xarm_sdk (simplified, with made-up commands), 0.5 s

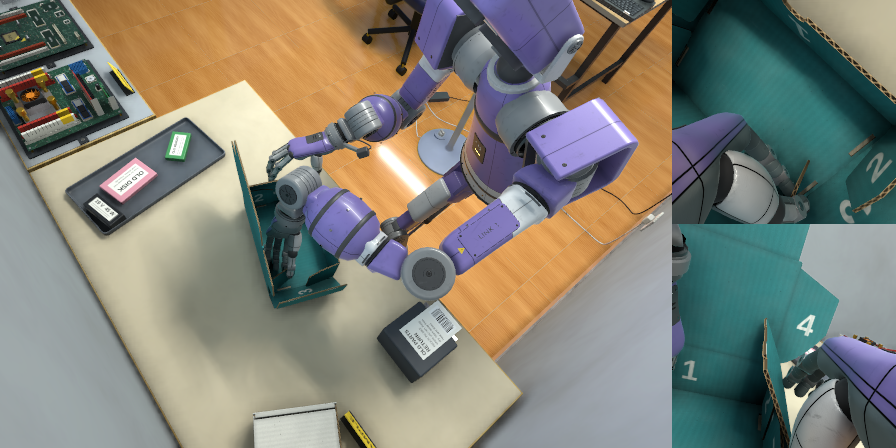R 465 -107 82, 40 22 -89, 89 -30 33, 91, tips 14 -7 123, 21 98 125, 4 98 125, -13 99 122. L 550 102 56, 31 73 -61, -5 66 75, 27, tips 25 -40 124, 19 -61 126, 9 -103 127, -12 -107 122. Base. Camera 667 467 960, -26 -42 -87, -93 35 10
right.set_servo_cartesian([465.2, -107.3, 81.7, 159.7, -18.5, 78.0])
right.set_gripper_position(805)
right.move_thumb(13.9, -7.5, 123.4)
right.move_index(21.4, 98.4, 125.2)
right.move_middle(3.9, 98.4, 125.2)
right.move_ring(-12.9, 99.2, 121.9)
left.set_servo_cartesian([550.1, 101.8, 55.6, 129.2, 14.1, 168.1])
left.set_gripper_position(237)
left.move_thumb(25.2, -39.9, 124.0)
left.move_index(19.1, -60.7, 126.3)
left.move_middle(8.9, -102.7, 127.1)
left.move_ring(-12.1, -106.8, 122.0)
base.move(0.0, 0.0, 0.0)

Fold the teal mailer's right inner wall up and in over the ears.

right.set_servo_cartesian([471.0, -88.1, 82.5, 157.1, -19.4, 100.2])
right.set_gripper_position(688)
right.move_thumb(16.9, -2.2, 125.0)
right.move_index(22.3, 98.1, 125.3)
right.move_middle(3.9, 98.5, 125.2)
right.move_ring(-12.9, 99.3, 121.9)
left.set_servo_cartesian([550.5, 111.7, 43.1, 126.0, 11.9, 168.0])
left.set_gripper_position(108)
left.move_thumb(19.5, -78.7, 101.7)
left.move_index(19.1, -27.1, 109.1)
left.move_middle(11.9, -115.5, 124.6)
left.move_ring(-12.1, -107.0, 121.9)
